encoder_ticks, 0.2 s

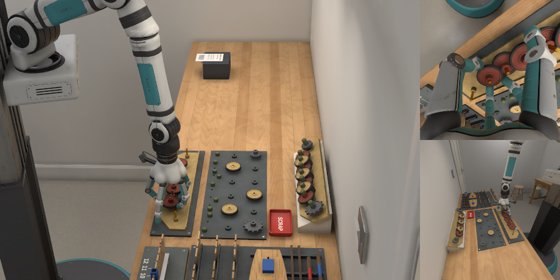R joints 37 56 115 0 8 -25, 394 -246 34, 0 0 -100, 98 -20 0, 49, tips 0 -32 145, 90 -29 145, 19 26 146, -20 26 146, -90 -29 145. Torso joints 877. Base. Camera 293 -1779 1173, 12 84 -52, 99 -17 -4
2463,2690,3358,2049,2143,1761,49,0,-32,145,90,-29,145,19,26,146,-20,26,146,-90,-29,145,877,0,0,2048

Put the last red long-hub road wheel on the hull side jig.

2463,2690,3358,2049,2143,1762,49,0,-32,144,90,-29,145,19,27,145,-20,27,145,-89,-29,145,877,0,0,2048
